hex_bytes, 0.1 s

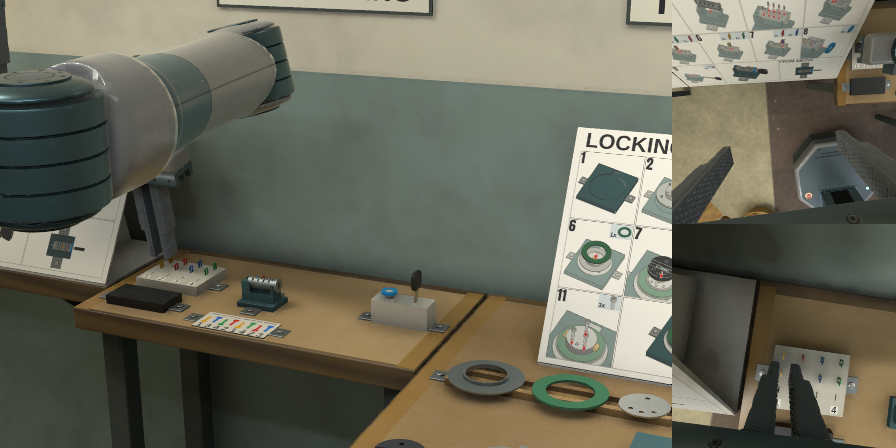R -268 542 1579, 9 98 18, 90 -1 -43, 13. L -526 284 1529, 0 100 0, 94 0 -35, 128. Camera 590, -1 31 95, 100 2 0

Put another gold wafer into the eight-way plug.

7FC803819800800800E657FF8057FE800800800000
